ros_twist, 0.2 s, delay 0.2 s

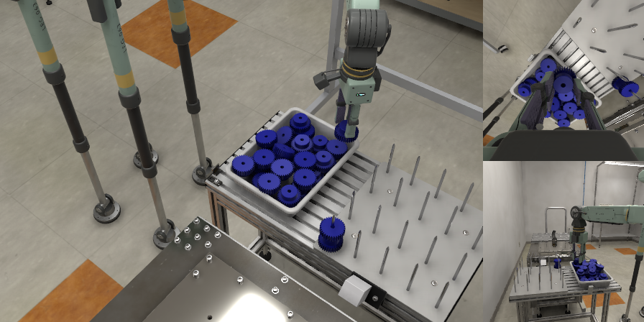R 669 -123 160, -3 -1 -100, 48 -88 -1, 34. Base. Camera 834 -974 1016, -30 59 -75, 91 40 -4

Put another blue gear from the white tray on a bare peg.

twist: {linear: {x: 0.095, y: -0.212, z: -0.003}, angular: {x: 0.04, y: -0.07, z: 0.06}}
gripper: {position: 0.001}
cmd_vel: {linear: {x: 0.000, y: 0.000}, angular: {z: 0.00}}
